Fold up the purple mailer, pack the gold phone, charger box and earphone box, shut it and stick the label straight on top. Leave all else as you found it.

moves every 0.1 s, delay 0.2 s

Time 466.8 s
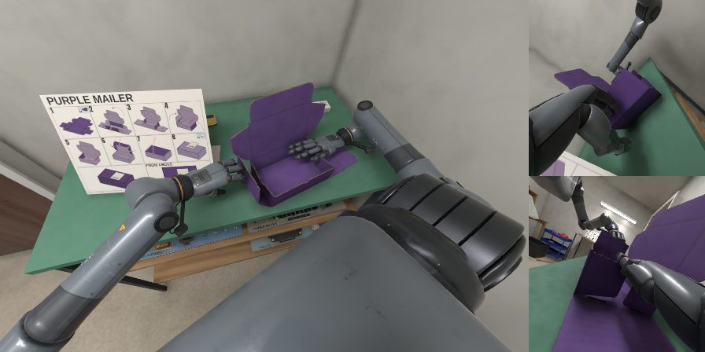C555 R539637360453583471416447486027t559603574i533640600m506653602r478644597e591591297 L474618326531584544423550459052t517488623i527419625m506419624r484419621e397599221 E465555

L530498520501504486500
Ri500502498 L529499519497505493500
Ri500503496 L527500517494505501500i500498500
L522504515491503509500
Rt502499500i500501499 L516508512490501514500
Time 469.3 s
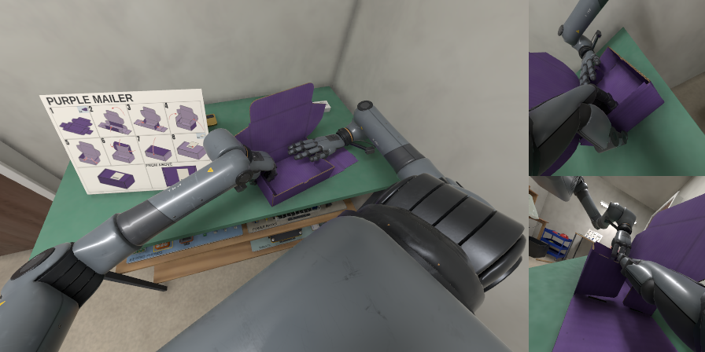C555 R539637360452583471416447486027t557603574i533641599m506653602r478643598e591591297 L494629337492599508412497453031t517475623i526426625m506427624r485430621e415586260 E465555

Ri500501499r500499501 L499509502498500504500
Rr500500501 L499510502497500505500
Ri500501498 L499508502i500503500
Ri500501498
Rt503499500i500502497 L498504502
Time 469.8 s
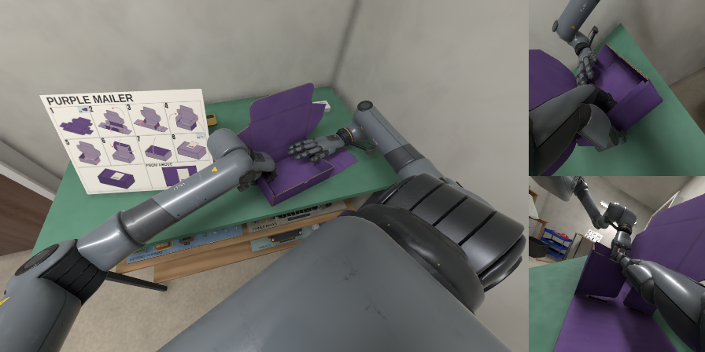C555 R539637360452583471416447486027t559603574i533641600m506653602r478643598e591591297 L494631337488599506412492453028t517473623i526428624m506429624r485431621e416585262 E465555

Rr500499502
hold
Rt503499500r500499501
Rt502499500r500499501
hold
Rr500498502
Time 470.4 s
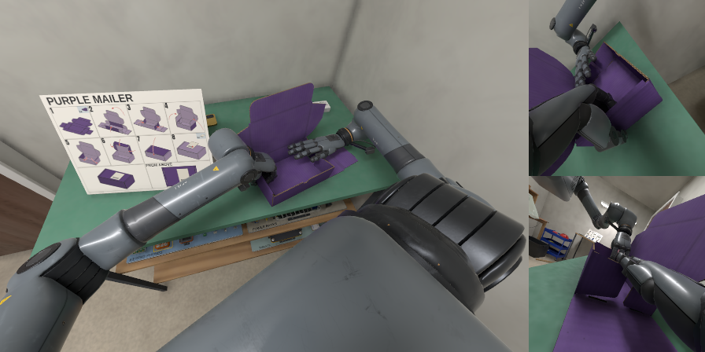C555 R539637360452583472416447485028t560603574i533642597m506653602r478645596e591591297 L494631337488599505412492453028t517473623i526428624m506429624r485431621e416585262 E465555

hold
Rt503499500r500497503
Rr500497503
hold
Rr500498503
Rt503499500r500499502
Rr500498503
Rr500498502
Rt501499500
Rt502499500
Rt502499500
hold
Rr500499501
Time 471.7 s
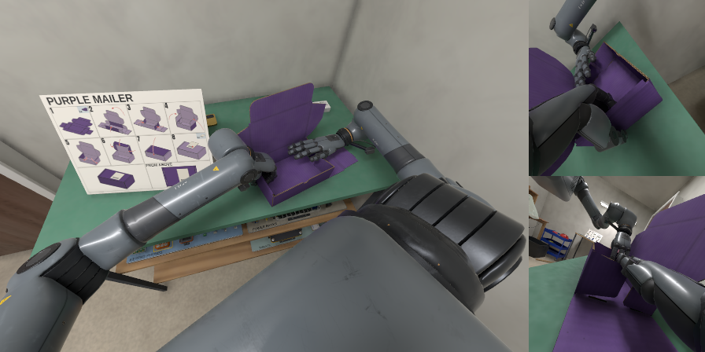C555 R539637360452583471416447485027t557604574i533642597m506653602r478644598e591591297 L494631337488599505412492453028t517473623i526428624m506429624r485431621e416585262 E465555

hold
hold
Rt504498501r500499502
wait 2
Rr500498502
Rt503499500r500499501
hold
Rr500499502
Rt503499500
hold
Rr500498502
Rt501500500r500497503
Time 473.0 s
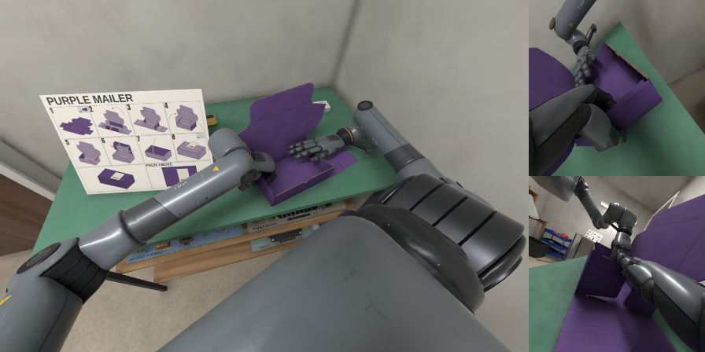C555 R539637360452583471416447485029t560603574i533642597m506653602r478646596e591591297 L494631337488599505412492453028t517473623i526428624m506429624r485431621e416585262 E465555

Rt502499500
hold
Rt502499500
Rt501500500
Rr500501498
hold
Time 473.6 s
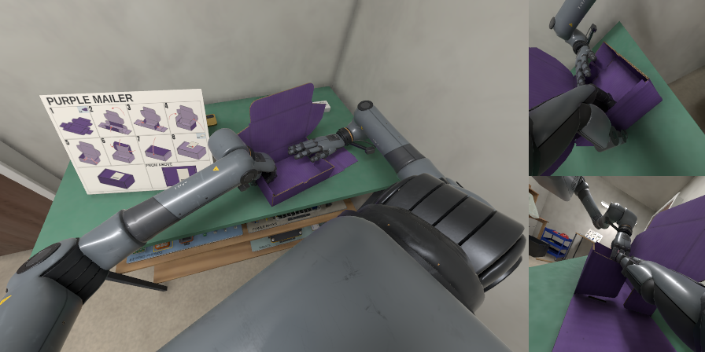C555 R539637360452583472417447485028t559603574i533642597m506653602r478642600e591591297 L494631337488599505412492453028t517473623i526428624m506429624r485431621e416585262 E465555

Rt501499500r500501497
Rt501500500r500501496
Rt501500500r500502496
Rr500502495
Rr500501496
Rr500503495
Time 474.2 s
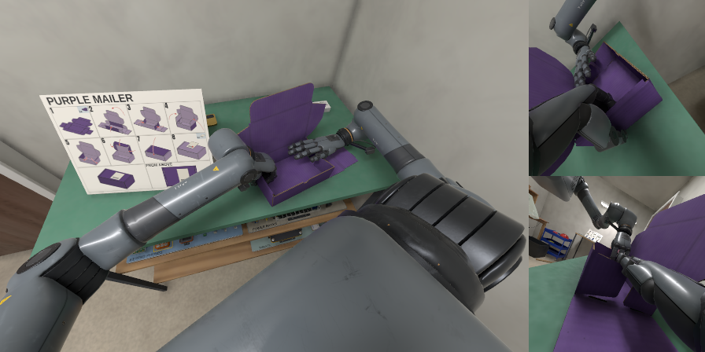C555 R539637360452583471416447486028t558603574i533642597m506653602r478644596e591591297 L494631337488599505412492453028t517473623i526428624m506429624r485431621e416585262 E465555

Rt502499500r500499500
Rt501499500r500499502
Rr500498504 L499503502500500499500
Rr500498504 L498503502502500496500
Rt501499501r500498504 L498503501503500495500
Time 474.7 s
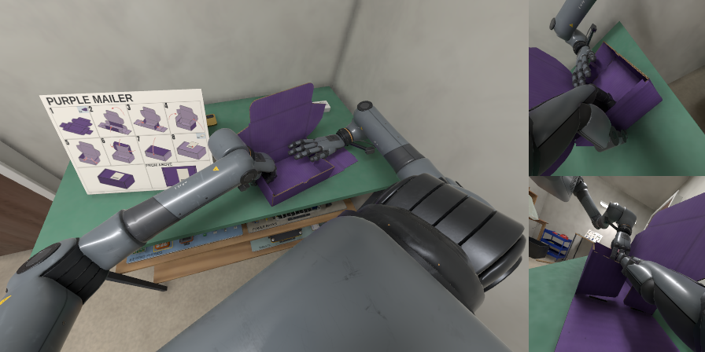C555 R539637360453583470416447486027t557604573i533642597m506653602r478646592e591591297 L494631337488599505412492453028t517473623i526428624m506429624r485431621e416585262 E465555

Rt502499501r500497504 L498502501503500494500
Rr500497504 L498502502502501494500t500499500i500503500
L498502502502501494500t500496500i500506500m500503500r500501500
Rt503499500r500498503 L498501502503500494500t500495499i499506499m500504500
Rt503499500r500501500 L498501502503500494500t500494499i499507499m500505500
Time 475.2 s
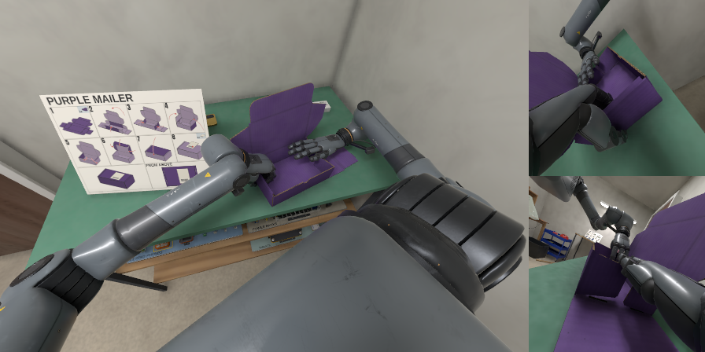C555 R539637360453583471416447486027t556604574i533642597m506653602r478645595e591591297 L493632337497599510412502453027t517473623i526428625m506429624r485431621e414588258 E465555

Rt504498500r500500501 L498501502503500495500t500494498i499508498m500505499r500501500
Rr500499502 Lt500494498i499509498m500505498
Rr500497504 L499501502t501493498i499509498m500506498r500501500
Rt505498501r501496505 Lt501493498i499509498r500502500
Rt507498501 Lt501492498i499509498
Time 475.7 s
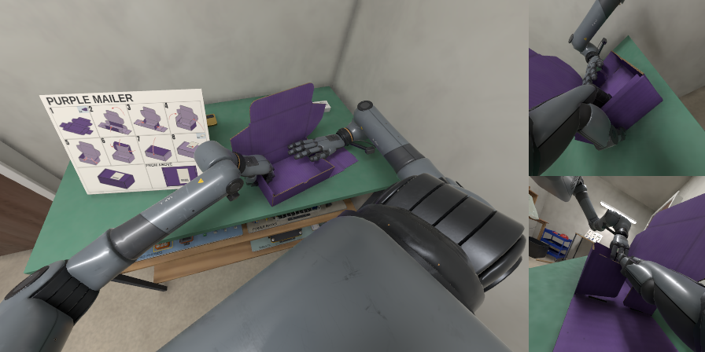C555 R539637360452583471416447486027t556604574i533642597m506653602r478646595e591591297 L493632337504599514412510453020t517468622i526431624m506431624r486432621e412591254 E465555

Rr501496505 Lt501490498i499510498m500505499r500502500
Rt503499500 L499500502m500506499r500502499
Lt501488496i499511497r500503499
Rt502499500 L499500502t502487496i499512497m500507498
Rt500500501r500498502 Lt502486495i499513496m500508497r500502500
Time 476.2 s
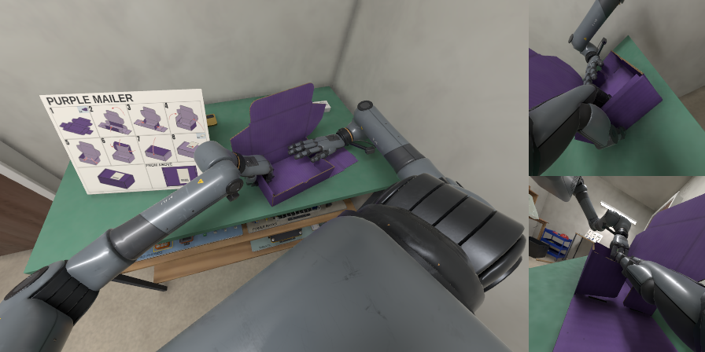C555 R539637360452583471416447485029t561602574i533642597m506653602r478643598e591591297 L493632337504599514412510453017t517466622i525433625m506433625r486434621e412591254 E465555

Rt501499500 L499500502t502485495i499513496
Rt500499500r500499501 Lt502484495i499514496m500508497
Rt501500500 Lm500508497r500503499
Rt497501500 Lt502483494i499515496m500509497
Rt497502500r500499501 Lt503482493i499515495m500509497r500503499
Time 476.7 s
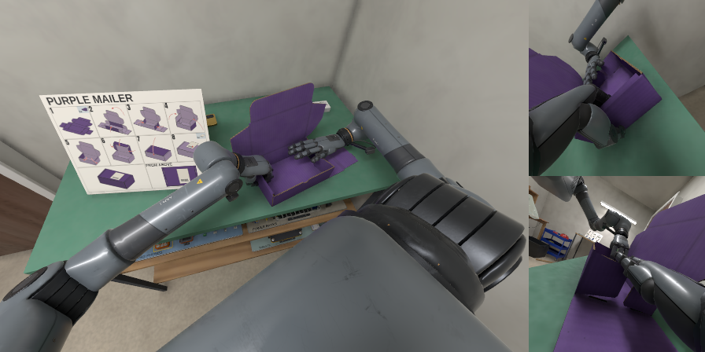C555 R539637360452583471417447485030t562601574i533642597m506653602r478643598e591591297 L493632337504599514412510453014t517465622i525434624m506434625r486434621e411591254 E465555

Rt497501500
Rt498501500r500499501 Lt503480492i499516495m500509497
L500500502
Rt502499500 Lt503478491i499517494m500510496r500503499
L499500502
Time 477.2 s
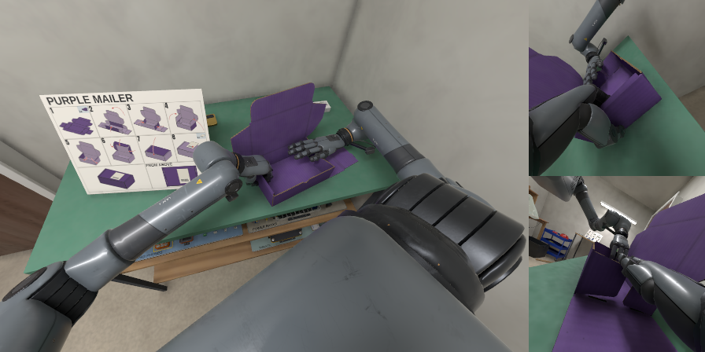C555 R539637360452583471417447485027t556604574i533642597m506653602r478644597e591591297 L493632337504599514412511454011t517464621i525436624m506436625r486436620e411591254 E465555

Rr500499502 Lt504477491i499518494m500511496
Lt504477490i498519493r500503499
Rt503499500 L500500502
Lt504476489i498519493m500512495r500503499
Rt503499500
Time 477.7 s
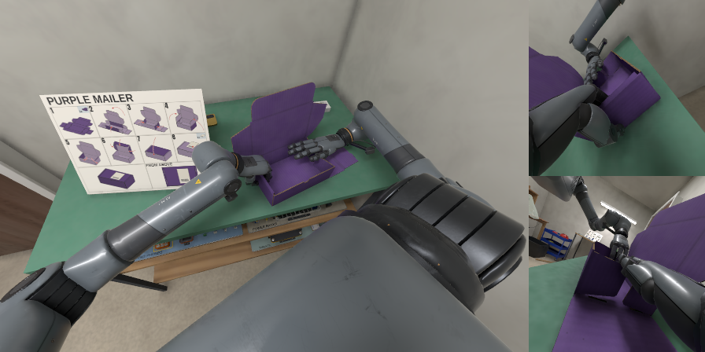C555 R539637360452583471417447485027t555604574i533642597m506653602r478645596e591591297 L492631337504599515412511454008t517461621i525437625m506437625r486436620e411591254 E465555

Rt504499500
hold
Rt505498500 L501501502502500502500t504479491i499517493m500510495
L502501502508499506500t504481492i499516494m500509496r500502500
Rr500497503 L502502501513499509500t504482493i499515494
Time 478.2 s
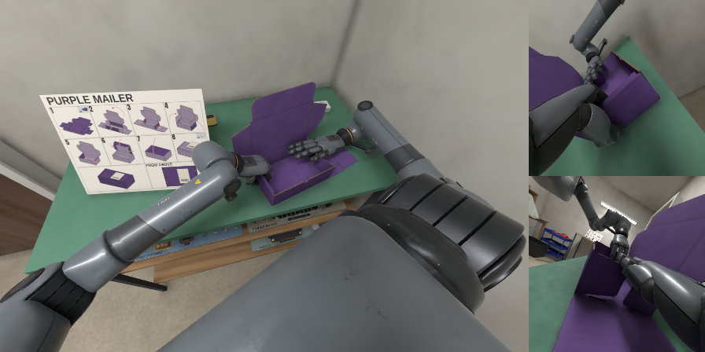C555 R539637360452583472417447485028t558603574i533642597m506653602r478645596e591591297 L492631336504599515412511454006t517461621i525438625m506438625r486437620e411591254 E465555

L503502500515499510500t504483493i499514495
Rt504498500 L503502501515499511500m500508496
L503502501515499511500t503483493i499513495r500502500
Rr500499501 L503502501515499510500i499512496m500507497
L504502501515499510500
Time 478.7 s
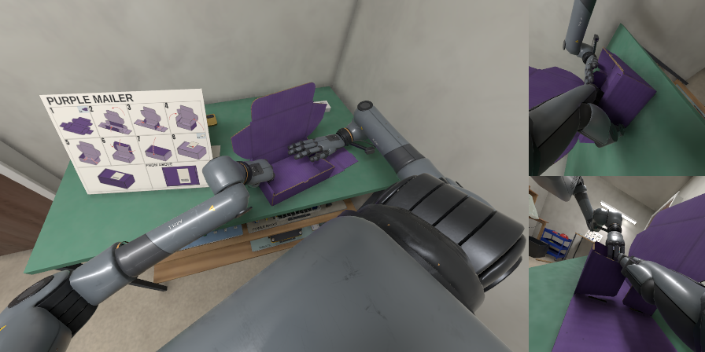C555 R539637360452583471416447486028t557604574i533642597m506653602r478644597e591591297 L493631336487592538411507454007t518462622i525439624m506438624r486438620e411594251 E465555

Rt506498500 L504503501515499511500
L504503501515499511500
L503503501515500511500i499510496r500502499
L503503502515500511500
Rt503499501 L504504501513500509500
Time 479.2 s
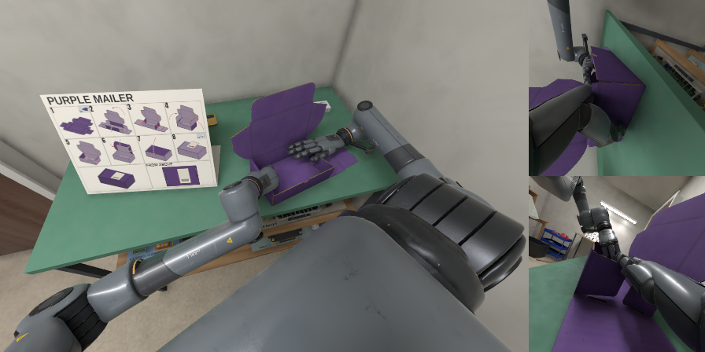C555 R539637360453583471416447486028t559603574i533642597m506653602r478644597e591591297 L493631336471574560412503453007t518464622i525440624m506440624r486439620e415600246 E465555

L503508500508500506500t499480492i500508497m500503498
Rt501499501 L503512501t499481492i499509497m500503499
Rt501499500r500498502 L502514501
Rt499500500 L502515501
Rt502499500r500498502 L502516501
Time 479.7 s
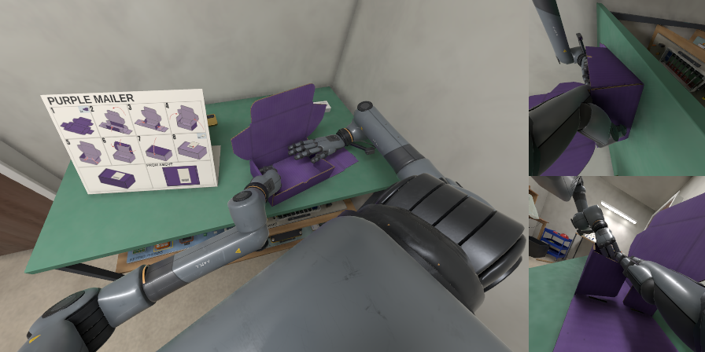C555 R539637360452583471416447486029t560602574i533642597m506653602r478644597e591592297 L494630337464565566412501452005t519465623i524444622m506443622r486441620e418603245 E465555

R503513499t502499500r500499502 L502517501
Rt502500500
L501516502
hold
Rt504498500
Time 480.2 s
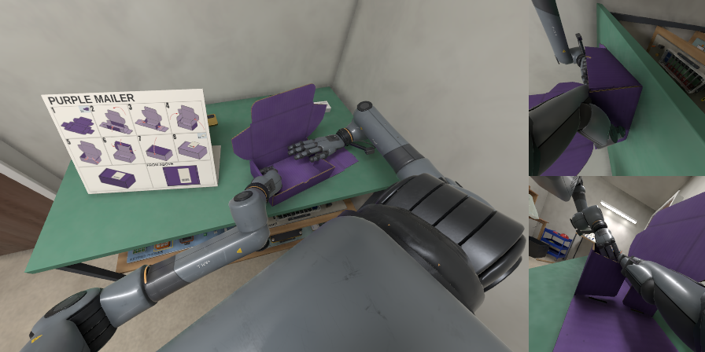C555 R539637360453583471416447486027t556604574i533642597m506653602r478644597e591592298 L494631337464566566413501451005t516466622i524445622m506444622r486441620e418603245 E465555

hold
R502512500t505498500 L500515502
Rt505498500
R502511500t506498500
R502501500 L500511502
R502489500t506498500r500499501 L500507502
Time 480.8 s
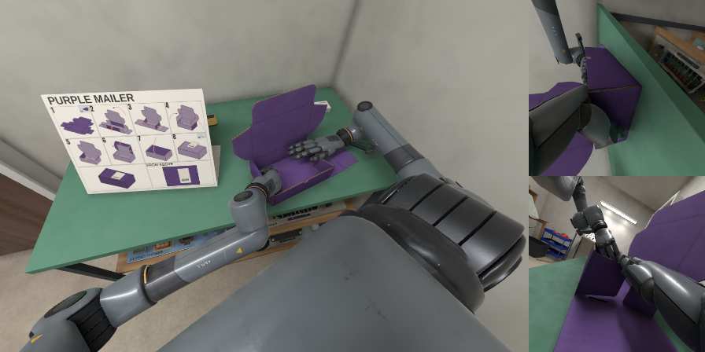C555 R539637360453583471416447486027t556604574i533642597m506653602r478644597e591592297 L494631337464566566413501451005t516466622i524445622m506444622r486441620e418603245 E465555

R501478501 L500503502
R501471502499500500500t499500500r500500499 L499499501t504478492i499508497m500503499
R506469503503498496500 L494498499
R514470505508496491500t496501500r500503497 L489500497504502502500t503480493m500505499
R517470507511494488500r500501498e514473504 L483501495i499510496m500505498
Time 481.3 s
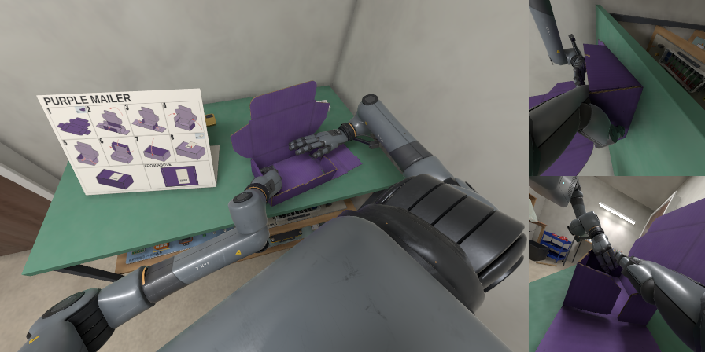C555 R539629358453583469416447487029t562602574i533642597m506653602r478641600e593589294 L494630336464564567412500452004t516464622i524444623m506443623r486441620e417603243 E465555

R517471507512493487500t498501500r500502498 L478502493501502501500
R515474506512493487500 L476502493501503500500
R513478505511494488500 L475502493
R511483503511494488500 L476502493501502500500
R508489502511494488500 L477502493500502501500
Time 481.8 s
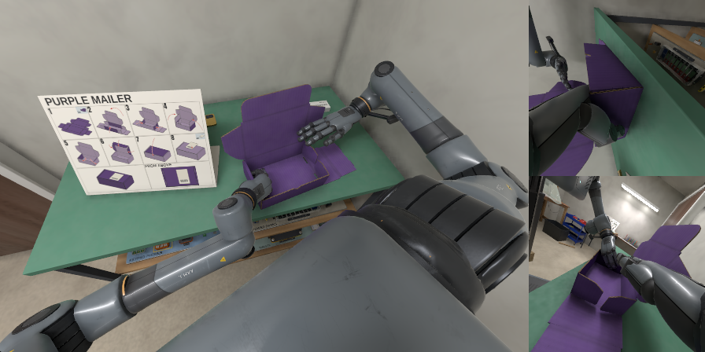C555 R548614362474595483410470469028t558603574i533642597m506653602r478644597e600577296 L486630333465562570410500455004t516464622i524443623m506442623r486441620e409601238 E465555

R504494501508496492500 L480502494500502501500
L485502496
L491502498
hold
L499502500
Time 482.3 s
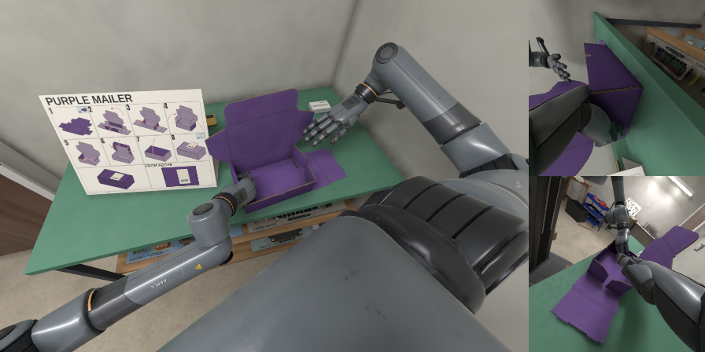C555 R552609364491600497409490459028t558603574i533642597m506653602r478644597e603572295 L476630330467562571409500458004t516464622i524443623m506442623r486441620e400598232 E465555

hold
R500502499
R507516496 L497502499
R514532493500501500500 L496502499
R515541490500502501500e503510484 L495502499
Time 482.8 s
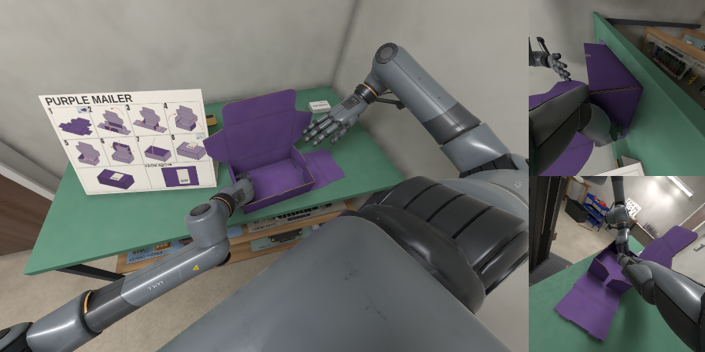C555 R552609363491600496409490459028t558603574i533642597m506653602r478644597e602572295 L475630329467562571409500458004t516464622i524443623m506442623r486441620e400597231 E465555

R511542489 L494502498
R499539487500501500500 L494502498501501500500
R485534485500502500500 L494502499
R480521487 L495502499
R481508491
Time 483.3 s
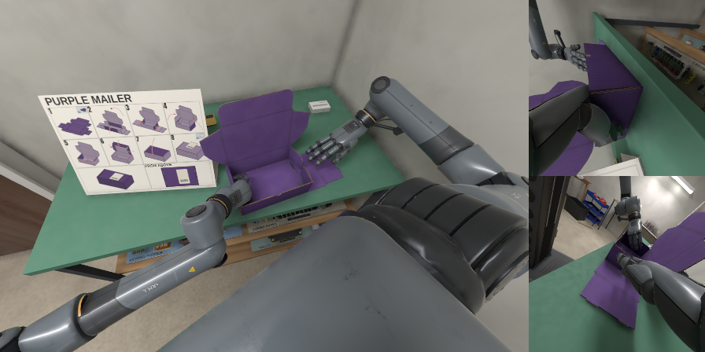C555 R558627359490599496409489461028t558603574i533642597m506653602r478644597e603577288 L473630328467562571409500458004t516464622i524443623m506442623r486441620e398597229 E465555

R483501493
R484500494m500500499
R484500494
R485500494m500500499
R490500496
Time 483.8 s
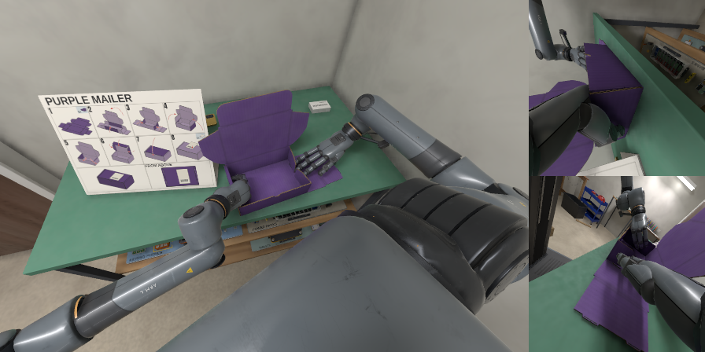C555 R547634353490599497408489463028t558603574i533642597m506653602r478644597e602581285 L472630328468562571409500459004t516464622i524443623m506442623r486441620e397596229 E465555

Rm500500501
R506499503
R515498507
R519497509
R519497510
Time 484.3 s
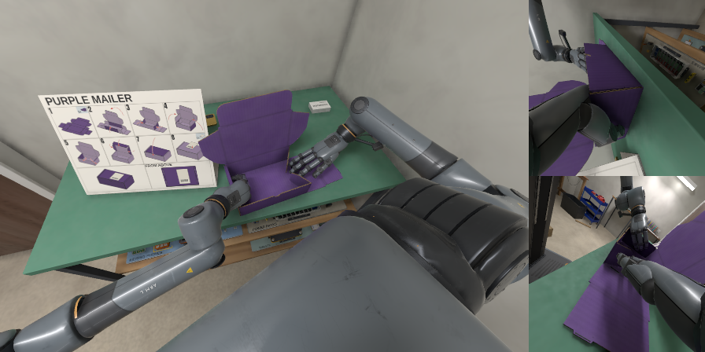C555 R544634352490599497408489463028t558603574i533642597m506653601r478644597e602581285 L472630328468562571409500459004t516464622i524443623m506442623r486441620e397596229 E465555

R516490515
R512484520
R507487515m500501498
Re501494506
hold
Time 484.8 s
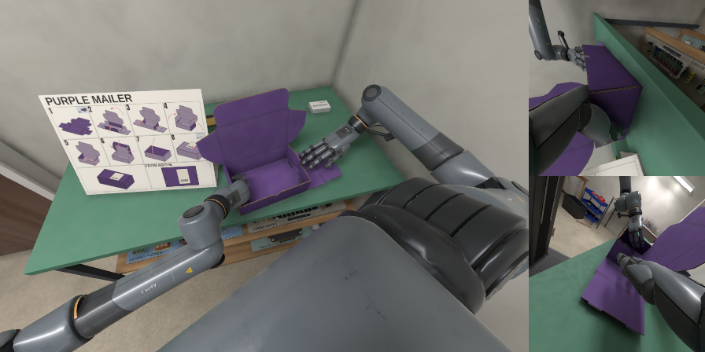C555 R553630359490599497408489462027t558603574i533642597m506652602r478644597e602579289 L472630328468562571409500458004t516464623i524444623m506443623r486441620e397596229 E465555

R500500500
Rm500501499
hold
Lt502484495i499507498m500503499
R501502501 Lt500495498i500503499m500501499
R502504502499500500500 L500500500t500501500i500499500m500499500r500499500
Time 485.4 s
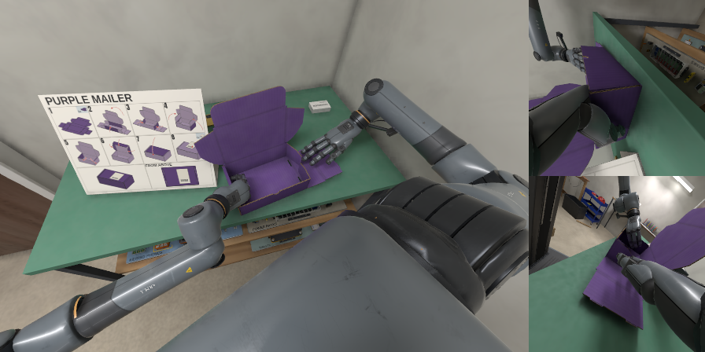C555 R554628361490599497408489462028t558603574i533642597m506653601r478644597e602577290 L472630328467562571409500458004t516464623i524444623m506443623r486441620e397596229 E465555

R502505502 L500500501t500501500r500498500
R502504502500499500500 L500500501t500501500i500498500m500498500r500497500
R502504501 Lt500501500i500497500m500497500r500497500
R502504501m500500501 L499498499500500500500t500506499i501493500m500493500r499494500e497495502
R503504501500499500500 L499490499494500497500t500511500i501489501m500490501r499491501
